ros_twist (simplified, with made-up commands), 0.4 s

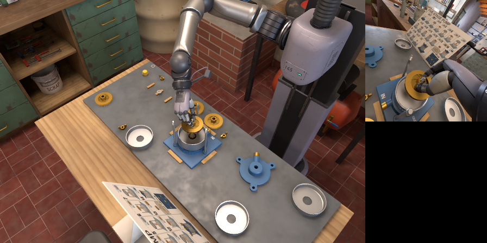R 527 -122 1013, -13 34 -93, 88 47 5, 8, tips 13 24 104, 13 52 106, 6 38 53, -9 36 47. Base. Camera 938 305 1755, -41 -47 -78, -73 68 -3

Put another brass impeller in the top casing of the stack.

twist: {linear: {x: 0.001, y: 0.000, z: -0.114}, angular: {x: 0.00, y: 0.00, z: 0.00}}
gripper: {position: 0.000}
thumb: {thumb_x: 0.000, thumb_y: 0.000, thumb_z: 0.000}
index: {index_x: 0.000, index_y: 0.000, index_z: 0.000}
middle: {middle_x: 0.000, middle_y: 0.000, middle_z: 0.000}
ring: {ring_x: 0.000, ring_y: 0.000, ring_z: 0.000}
cmd_vel: {linear: {x: 0.000, y: 0.000}, angular: {z: 0.000}}
